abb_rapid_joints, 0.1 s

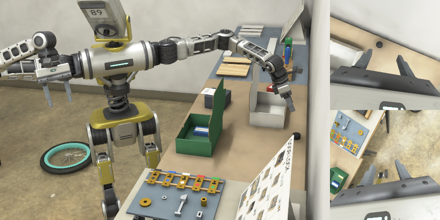R joints 126 68 -87 123 -73 98 -132, 366 -251 421, 34 6 -94, 18 -98 0, 55. L joints 91 104 -100 85 -108 65 -129, 294 701 184, 17 36 -92, 90 -43 0, 70. Torso joints 472. Base. Camera 1646 -217 989, -86 22 -46, 28 96 -6
T_ROB_R: MoveAbsJ [125.7,67.7,-87.5,123.1,-73.3,98.0,-132.2], vmax, fine, tool0;
T_ROB_R: g_MoveTo 55.4;
T_ROB_L: MoveAbsJ [90.7,104.2,-99.9,85.4,-107.8,65.4,-128.8], vmax, fine, tool0;
T_ROB_L: g_MoveTo 69.5;
Set_torso [471.7];
Set_base [0.0,0.0,0.0];

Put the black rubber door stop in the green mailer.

T_ROB_R: MoveAbsJ [125.7,67.8,-87.5,123.1,-73.3,98.1,-132.2], vmax, fine, tool0;
T_ROB_L: MoveAbsJ [88.5,99.6,-103.1,73.7,-104.9,59.9,-127.4], vmax, fine, tool0;
Set_base [0.1,0.0,0.0];
